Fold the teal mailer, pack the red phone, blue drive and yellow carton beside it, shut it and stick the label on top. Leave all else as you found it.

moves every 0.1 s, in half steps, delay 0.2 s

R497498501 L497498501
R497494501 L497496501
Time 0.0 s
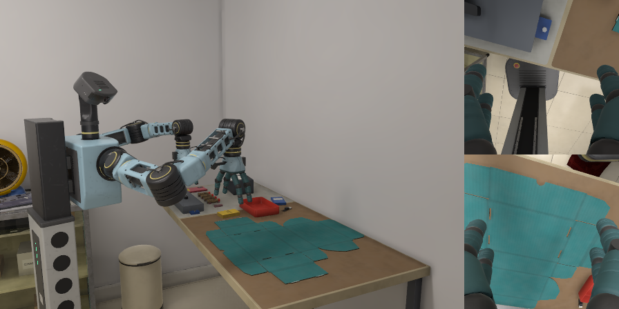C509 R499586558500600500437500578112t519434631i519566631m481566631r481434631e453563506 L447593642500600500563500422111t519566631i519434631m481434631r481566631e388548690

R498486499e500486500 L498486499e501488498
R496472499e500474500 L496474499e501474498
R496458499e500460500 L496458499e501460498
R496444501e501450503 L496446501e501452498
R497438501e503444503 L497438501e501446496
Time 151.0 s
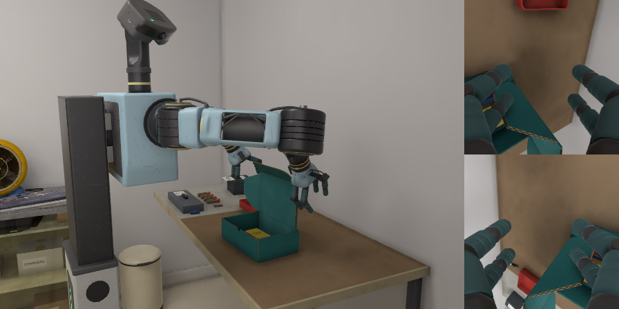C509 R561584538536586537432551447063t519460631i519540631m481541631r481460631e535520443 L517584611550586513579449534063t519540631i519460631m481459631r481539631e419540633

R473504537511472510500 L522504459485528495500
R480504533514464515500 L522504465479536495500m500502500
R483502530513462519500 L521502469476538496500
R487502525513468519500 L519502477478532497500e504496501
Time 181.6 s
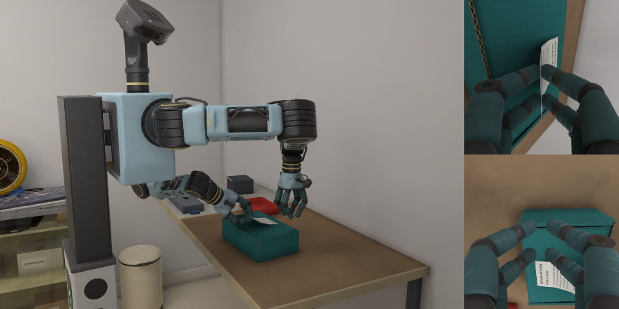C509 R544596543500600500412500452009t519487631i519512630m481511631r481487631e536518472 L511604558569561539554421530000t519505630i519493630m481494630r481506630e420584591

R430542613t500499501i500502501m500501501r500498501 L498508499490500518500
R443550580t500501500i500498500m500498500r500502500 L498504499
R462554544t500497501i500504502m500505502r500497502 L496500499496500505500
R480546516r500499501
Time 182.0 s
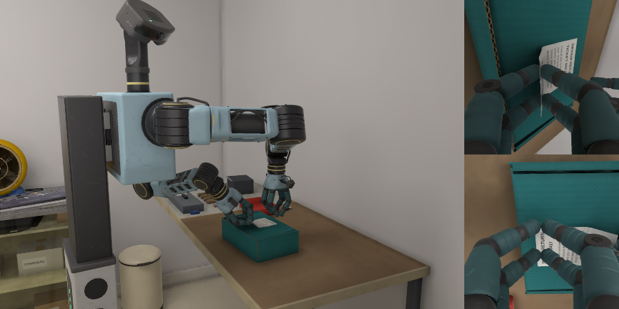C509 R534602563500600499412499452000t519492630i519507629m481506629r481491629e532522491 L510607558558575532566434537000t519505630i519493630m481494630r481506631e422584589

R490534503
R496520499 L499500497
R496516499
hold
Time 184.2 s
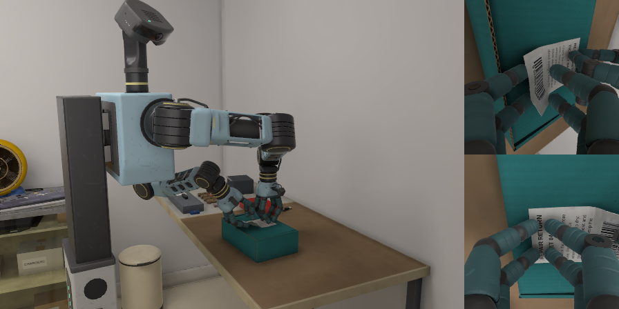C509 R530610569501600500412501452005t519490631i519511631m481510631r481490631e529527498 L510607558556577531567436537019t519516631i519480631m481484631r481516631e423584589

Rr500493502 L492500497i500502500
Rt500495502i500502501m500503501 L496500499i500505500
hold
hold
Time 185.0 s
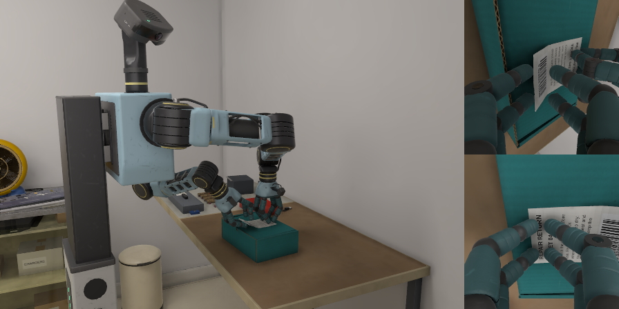C509 R530610569501600500412501452005t519489631i519510631m481510631r481489631e528527498 L509607557556577531567436538016t518516631i519483631m481484631r481516631e422584588

hold
Ri500499500
hold
hold
Rt500503501i500495500m500496501r500502501 L480492497t500507500i500493500m500493500r500507500
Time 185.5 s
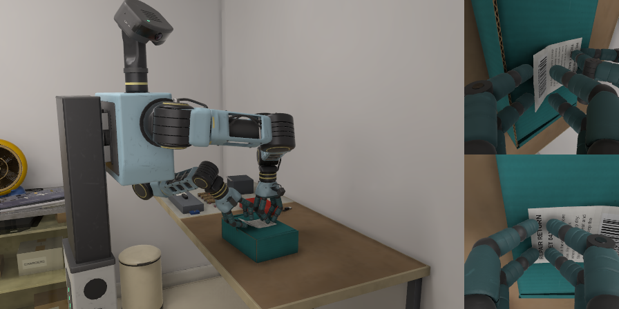C509 R530610569501600500412501452007t519489631i519512631m481511631r481489631e528527498 L509607557556577531567436538016t518516631i519484631m481484631r481516631e422584589

Rt500504500m500496500r500504500 L458484500
Rt500505500i500495500m500495500r500504500 L437468531498500506500i500494500
R495514496t500505500i500495500m500493499r500505500 L429456573494500513500
R487500494499500502500t500504500r500504500 L431458616488500523500
R475486487t500501499i500498499m500498499r500501499 L438466644483500532500e442468582
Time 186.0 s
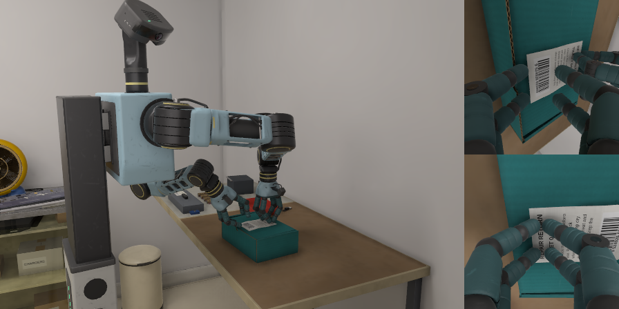C509 R530610569501600500413501451000t519492631i519508631m481510631r481492631e529527498 L504605558556577531567436538028t518522631i519478631m481478631r481522631e419584590

R457484477t500505498i500492497m500494497r500507497 L442474658478500539500e448462579
R445486469t500509496i500487494m500489494r500512494 L443476662478500541500e454456573
R447500469t500510496i500485493m500486494r500514494 L444476658478500541500
R458514475m500487494r500513494 L448478651478500539500e473438579
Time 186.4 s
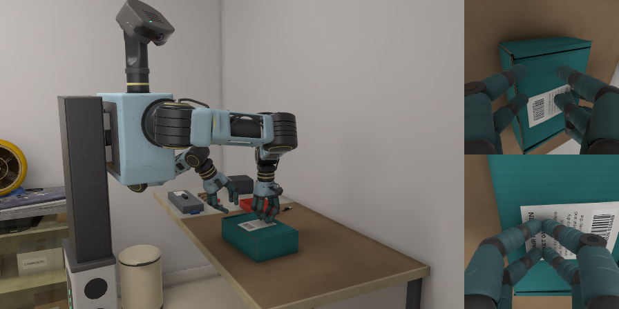C509 R527609568500600500413500451000t519493631i519507631m481507631r481494631e530526496 L494599579543587523576452542029t518523631i519477631m481477631r481523631e410579603

R475522485 L459482627482500534500e481432580
R487520494 L468484599485498525500e487436569
R495514496 L480488559e493456544
R497514497 Le497478522
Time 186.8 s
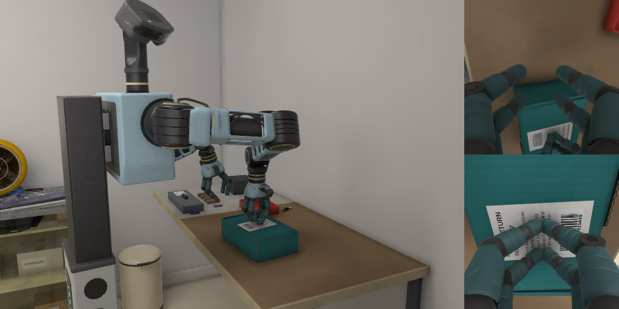C509 R519610564500600500413500452000t519495631i519506631m481506631r481495631e530525494 L485597604522597512585475546029t518523631i519477631m481477631r481523631e404570616

L497498508499500502500
R496510494
R481496487 L500500500
R465484478e506484487
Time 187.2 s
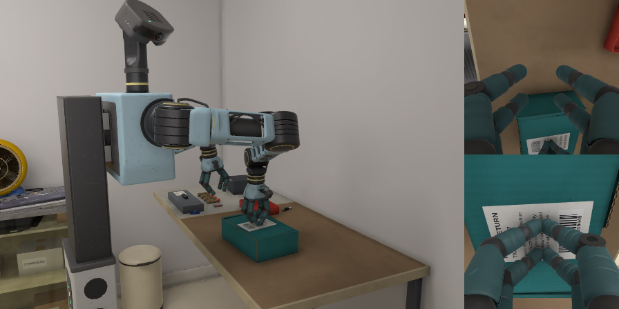C509 R519610564501600500413501452000t519495631i519506631m481506631r481495631e530526494 L483595611516598508586482548029t518523631i519477631m481477631r481523631e403565622

R453490471e506484489
R453500469
R465514478
R481518487 L499500497
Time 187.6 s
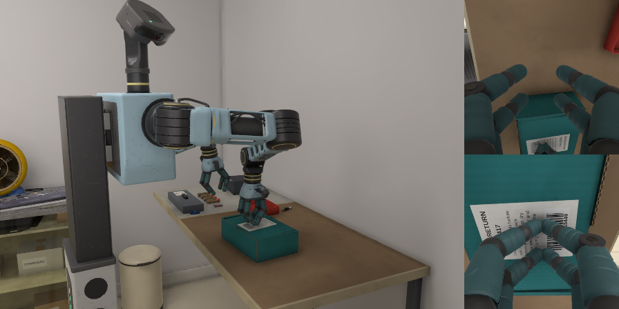C509 R515609561500600500413500451000t519495631i519506631m481506631r481495631e531524492 L483595612516598508586482548029t518523631i519477631m481477631r481523631e403564622

R493516496
R497514497
hold
hold
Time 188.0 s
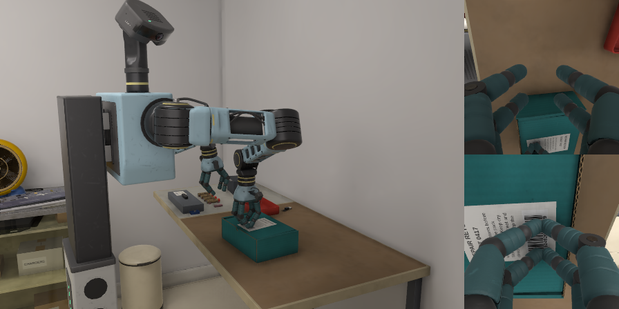C509 R511610559500600500413500452000t519495631i519506631m481506631r481495631e531524492 L483595612516598508586482548029t518523631i519477631m481477631r481523631e403564622

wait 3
L499500497
hold
hold
R501478490t500505498i500491496m500492496r500508496 Lt500513500i500488500m500488500r500513500
R508446477t500488501i500509500m500509500r500490500 Lt500520500i500480500m500480500r500520500
R530428443t500474501i500530501m500529501r500469501 Lr500519500
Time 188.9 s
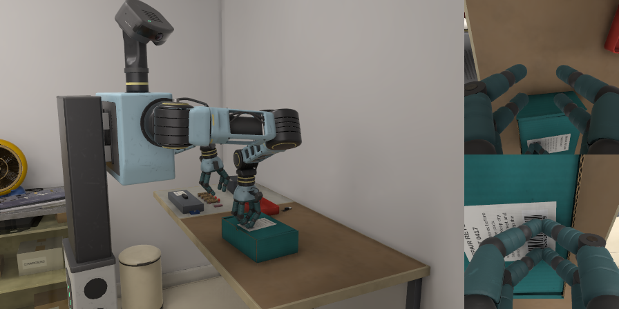C509 R511610559501600500413501452000t519495631i519505631m481506631r481495631e531524492 L483595611516598508586482548030t518523631i519477631m481477631r481523631e403564622

R552430404t500469501i500537500m500536501r500463501e528450393 Le500500500
R569448371t500472499r500470500e525456365
R577462355m500517499e514464346 Le504500499
R581472350t500492499e499476343
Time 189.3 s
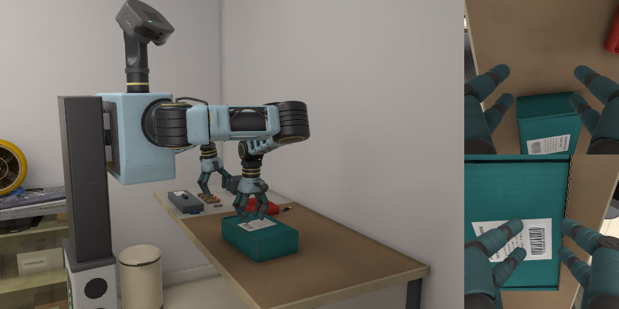C509 R516601549500600500413501452047t519469632i519532632m481532632r481468632e534519483 L483595612516598508586482548067t518542631i519458631m481458631r481542631e403565622

R580476352
R576476357
R572478364
R560482385
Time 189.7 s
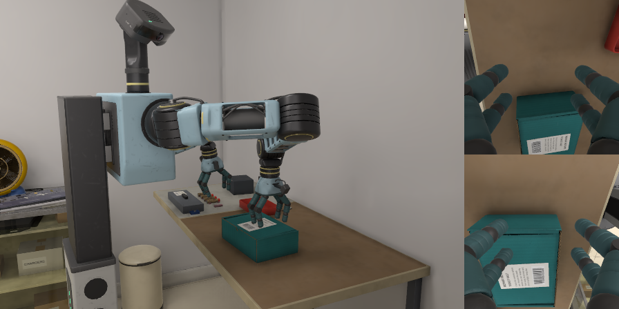C509 R529596525500600501413500452070t519457631i519543631m481543631r481458631e535514457 L483595611516598508586482548069t518542631i519457631m481457631r481543631e403565622

R546486410
R528492444
hold
hold
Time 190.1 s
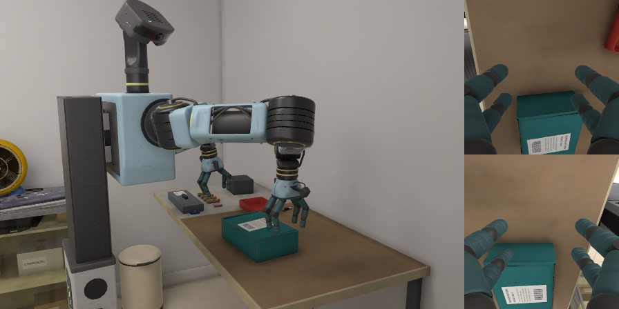C509 R538593507500600501413500452070t519457631i519543631m481543631r481457631e528514436 L483595611516598508586482548069t518542631i519457631m481457631r481543631e403565622

hold
hold
hold
hold
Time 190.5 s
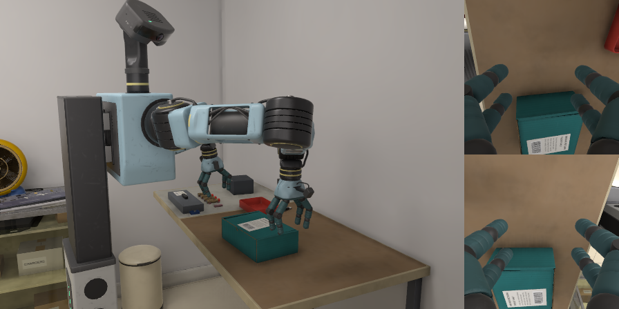C509 R539593505500600500413500451070t519457631i519543631m481543631r481457631e526515433 L483595611516598508586482548069t518542631i519457631m481457631r481543631e403565622

hold
L496498499
hold
hold
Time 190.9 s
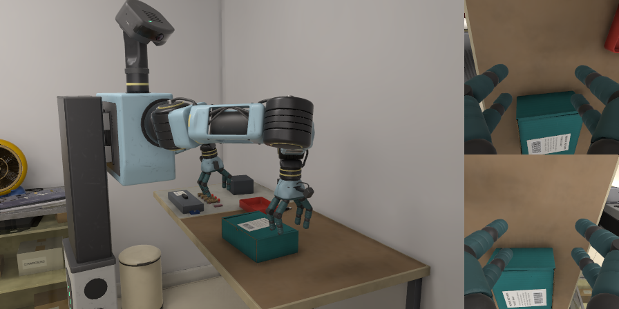C509 R539593505500600500413500452070t519457631i519543631m481543631r481457631e526515433 L483595611516598508586482548069t518542631i519457631m481457631r481543631e403565622

hold
hold
hold
hold
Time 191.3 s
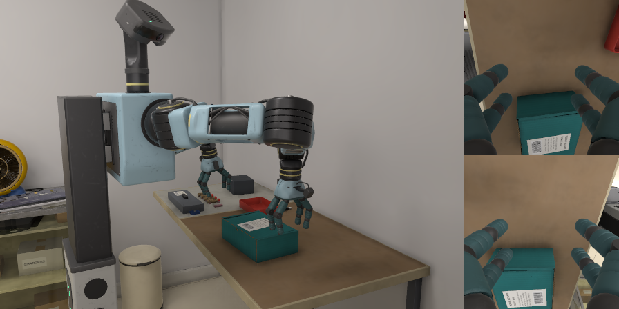C509 R539593505500600500413500452070t519457631i519543631m481543631r481457631e526515433 L483595611516598508586482548069t518542631i519457631m481457631r481543631e403565622

done
